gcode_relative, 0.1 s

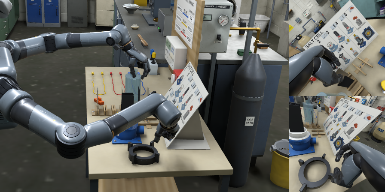R 640 -275 962, -21 30 -93, 82 57 0, 7, tips 17 30 107, 25 62 109, 6 44 75, -13 40 67. L 710 156 1066, 1 -1 -100, -87 49 -1, 24, tips 16 -26 124, 25 -67 125, 6 -67 124, -13 -40 66. Camera 24 -1535 1744, 36 84 -39, 93 -37 6

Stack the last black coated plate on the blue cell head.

T1 G91 G1 X0.0 Y0.0 Z0.0 A0.0 B0.0 C0.0 S6.9
T2 G91 G1 X4.9 Y7.4 Z-10.8 A0.0 B0.1 C4.6 S24.0
